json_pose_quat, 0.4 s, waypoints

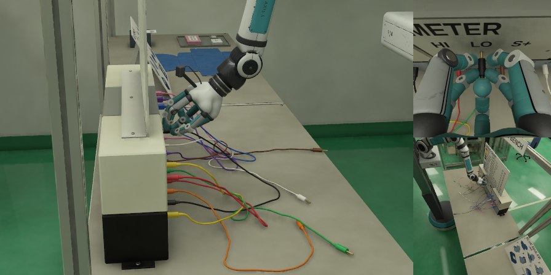R 634 -254 176, 73 -1 -69, -56 -58 -59, 22, tips 0 -24 147, 23 -8 147, 8 8 144, 13 -17 93, -11 -4 144. Base. Camera 728 1259 716, -11 -93 -35, -99 12 0
{"arm": {"position": [0.634, -0.254, 0.176], "rotation": [0.176, -0.816, 0.421, -0.355], "gripper": 0.022, "thumb": [0.000, -0.024, 0.147], "index": [0.023, -0.008, 0.147], "middle": [0.008, 0.008, 0.144], "ring": [0.013, -0.017, 0.093], "little": [-0.011, -0.004, 0.144]}, "base": [0.000, 0.000, 0.000]}

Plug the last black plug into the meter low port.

{"arm": {"position": [0.640, -0.254, 0.178], "rotation": [0.178, -0.814, 0.420, -0.360], "gripper": 0.007, "middle": [0.000, 0.001, 0.138], "ring": [0.013, -0.017, 0.094], "little": [-0.001, 0.001, 0.138]}}
